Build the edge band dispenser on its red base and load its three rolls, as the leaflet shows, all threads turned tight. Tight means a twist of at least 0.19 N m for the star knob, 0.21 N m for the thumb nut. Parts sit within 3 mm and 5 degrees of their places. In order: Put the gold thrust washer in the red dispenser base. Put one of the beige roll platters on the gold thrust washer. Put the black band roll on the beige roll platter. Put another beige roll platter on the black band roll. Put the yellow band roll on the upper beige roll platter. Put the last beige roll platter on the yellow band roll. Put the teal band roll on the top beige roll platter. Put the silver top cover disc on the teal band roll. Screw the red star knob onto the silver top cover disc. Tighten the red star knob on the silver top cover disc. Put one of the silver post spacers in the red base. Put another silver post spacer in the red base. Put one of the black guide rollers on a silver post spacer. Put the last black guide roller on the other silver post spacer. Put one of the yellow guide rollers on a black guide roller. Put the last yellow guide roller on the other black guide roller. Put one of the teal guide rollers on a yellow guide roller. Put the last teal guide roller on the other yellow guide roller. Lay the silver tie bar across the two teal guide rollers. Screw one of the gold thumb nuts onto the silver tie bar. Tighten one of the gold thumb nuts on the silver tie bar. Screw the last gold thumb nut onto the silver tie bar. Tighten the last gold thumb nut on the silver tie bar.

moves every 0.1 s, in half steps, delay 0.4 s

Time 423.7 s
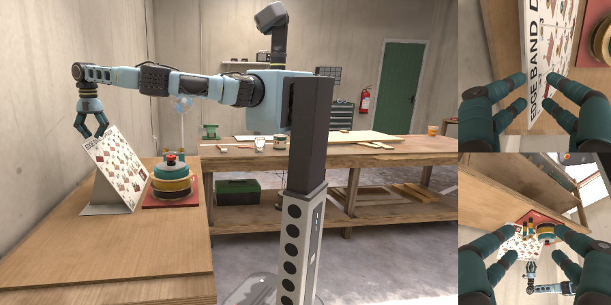C515 R530540650454574451573500431046t519469631i519531631m481530631r481469631e620507637 L373555500500600500599500513030t519524631i519478631m481478631r481522630e442504467

hold
L502500498
hold
Lt500495500i500505500m500505500r500496500
hold
Lt500495500i500505500m500505500r500496500
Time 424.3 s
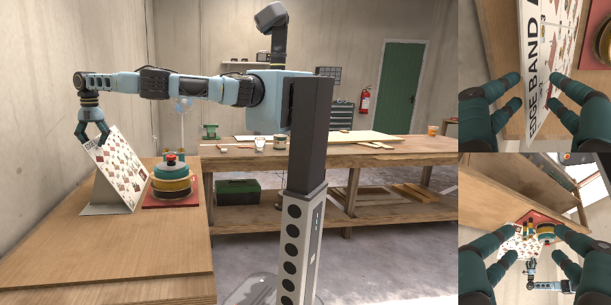C515 R530540650454574451573500431046t519469631i519531631m481530631r481469631e620507637 L373560500500600500599500513034t519525631i519475631m481475631r481525631e442506466

Lt500495500i500505500m500505500r500496500
Lt500495500i500505500m500505500r500496500
Lt500495500i500505500m500505500r500496500
Lt500495500i500505500m500505500r500496500
Lt500495500i500505500m500505500r500496500
Lt500495500i500505500m500505500r500496500
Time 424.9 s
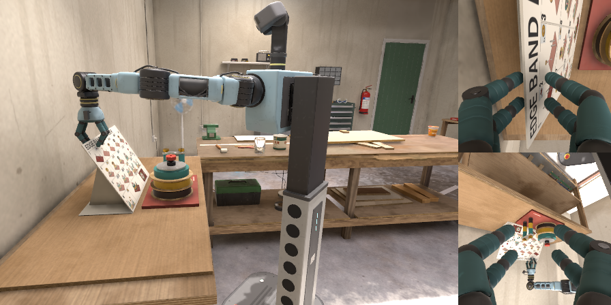C515 R530540650454574451573500431046t519469631i519531631m481530631r481469631e620507637 L373560500500600500599500513021t519518631i519481631m481481631r481520631e442506466

Lt500495500i500505500m500505500r500496500
Lt500495500i500505500m500505500r500496501
Lt500495500i500506500m500505500r500496501
Lt500500499i500500499m500500499r500495500
Li500500499m500500499r500494500
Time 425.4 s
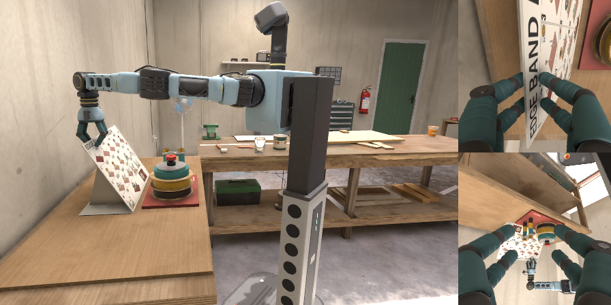C515 R530540650454574451573500431046t519469631i519531631m481530631r481469631e620507637 L373560500500600500599500513006t519510631i519488631m481489631r481514631e442506466

Lt500500499r500494500
Lt500487495i500519492m500518492r500485493
Lt500478488i500533480m500533480r500471480
Lt500473482i500541468m500541468r500462468
L503498490t500474483m500540469
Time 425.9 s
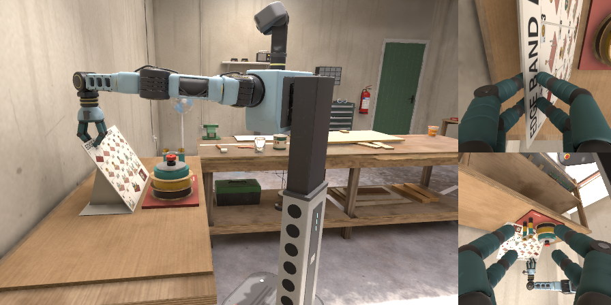C515 R530540650454574451573500431046t519469631i519531631m481530631r481469631e620507637 L373560500501600500599500513004t519509631i519489631m481489631r481509632e442506466

L506498474500502500500r500465471
L511498453t500476485
L512500437500504502500i500540468
L513500429
L513500429
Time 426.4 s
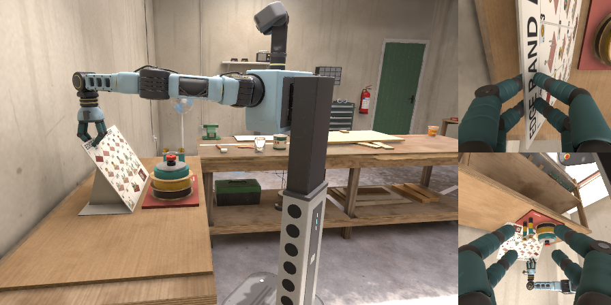C515 R530540651454574451573500431046t519469631i519531631m481530631r481469631e620507637 L373560499501600500599499513000t519505629i519492631m481492631r481506630e443506466

L513500429
L514500431
L511498429
L513498429
L513498429
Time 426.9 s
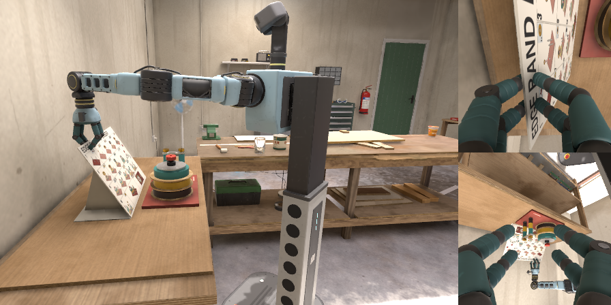C515 R530540650454574451573500431046t519469631i519531631m481530631r481469631e620507637 L376560485501600500599499511000t519504629i519491631m481493631r481507630e447507456

L513500429
L513500429
L513500429
L514500431
L512500437i500541467r500464472
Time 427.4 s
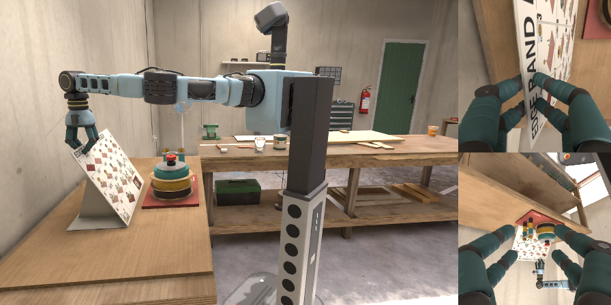C515 R530540650454574451573500431046t519469631i519531631m481530631r481469631e620507638 L378560470501600500599499511000t519504629i519491631m481493631r481507630e452508448

L509500451
L506500472
L503498488
hold
hold
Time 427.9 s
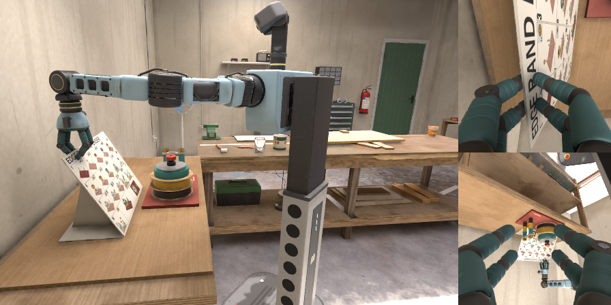C515 R530540650454574451573500431046t519469631i519531631m481530631r481469631e620507638 L381560456501600500599499511000t519504629i519491631m481493631r481507630e456509443

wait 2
Lt500482490i500533477m500531479r500472481
Lt500494497i500513494m500512494r500489495
Lt500501500i500499500m500499500r500501500
Lt500503500i500497500m500497500r500503500
Lt500505500i500496500m500496500r500505500
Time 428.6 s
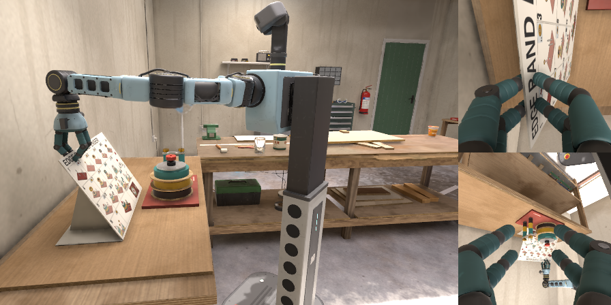C515 R530540650454574451573500431046t519469631i519531631m481530631r481469631e620507638 L381560453501600500599499511000t519505629i519491631m481493631r481507630e456509443

Lt500518501i500485499m500484499r500517500
Li500483498m500482499r500516500
Li500489499m500487499r500511500
Li500497500m500496500
hold
hold
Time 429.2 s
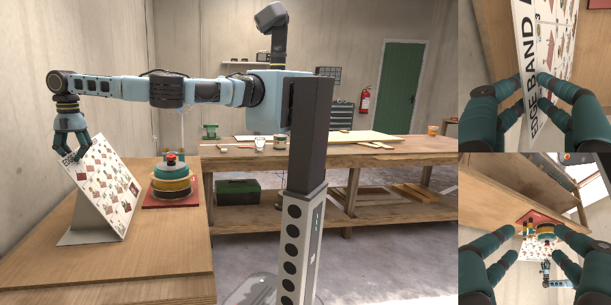C515 R530540650454574451573500431046t519469631i519531631m481530631r481469631e620507638 L381560453501600500599499511020t519517630i519481632m481482631r481518631e456510443

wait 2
Lt500501501
L502496500
L502480500
L502462500
L506444502
L510436503
L523444511
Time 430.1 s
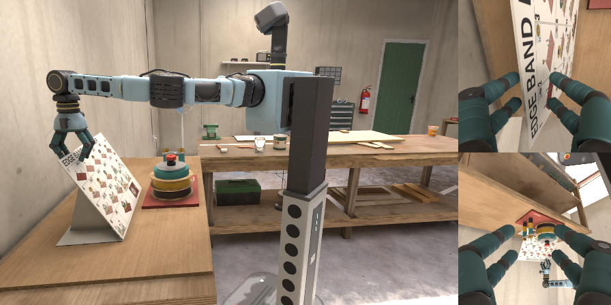C515 R530540650454574451573500431046t519469631i519531631m481530631r481469631e620507638 L381560453501600500599499511035t519525631i519475631m481475631r481525631e456509443

L537458520
L562484532
L579504547
Re498500502 L588528558e549528459
L586540565
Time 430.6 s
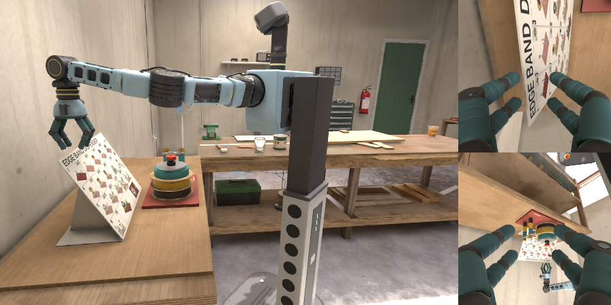C515 R530540650454574451573500431046t519469631i519531631m481530631r481469631e620507638 L383549454500600500599500511035t519525631i519475631m481475631r481525631e458508441

L570542562
L551534551
L530522530
hold
hold
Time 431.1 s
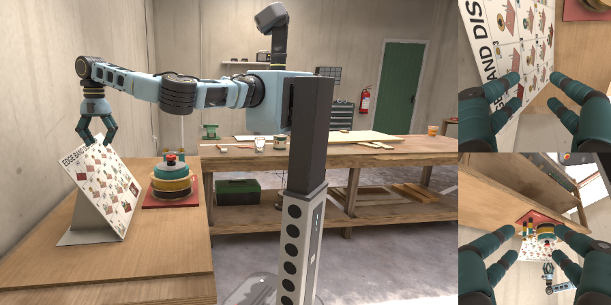C515 R530540650454574451573500431046t519469631i519531631m481530631r481469631e620507638 L399552466499600499599501511035t519525631i519475631m481475631r481525631e468513433

L504500500
hold
hold
hold
hold
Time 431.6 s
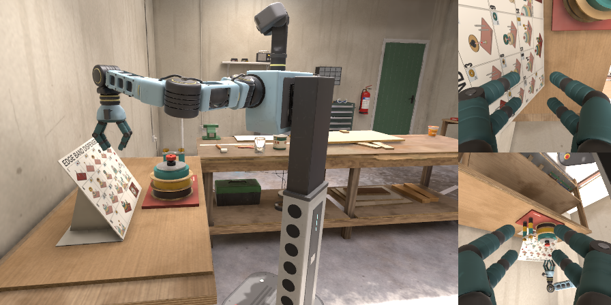C515 R530540650454574451573500431046t519469631i519531631m481530631r481469631e620507638 L404556471500600500599500511035t519525631i519475631m481475631r481525631e469514432

hold
hold
hold
hold
hold
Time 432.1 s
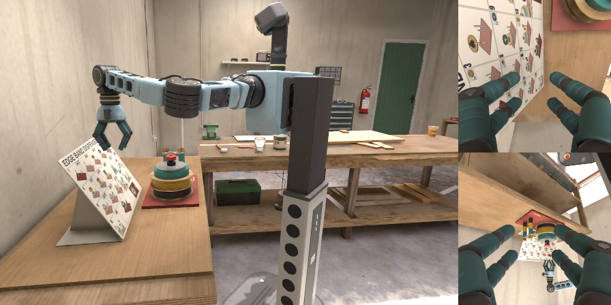C515 R530540650454574451573500431046t519469631i519531631m481530631r481469631e620507638 L404556471500600500599500511035t519525631i519475631m481475631r481525631e469514432

hold
hold
hold
hold
hold
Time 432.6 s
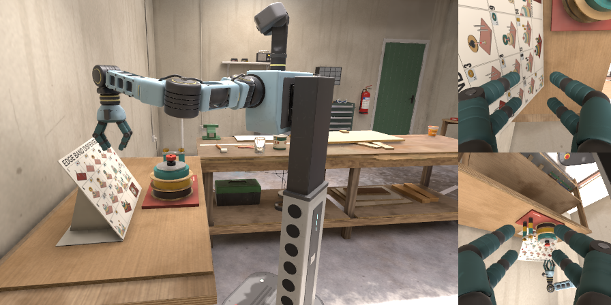C515 R530540650454574451573500431046t519469631i519531631m481530631r481469631e620507638 L404556471500600500599500511035t519525631i519475631m481475631r481525631e469514432

done
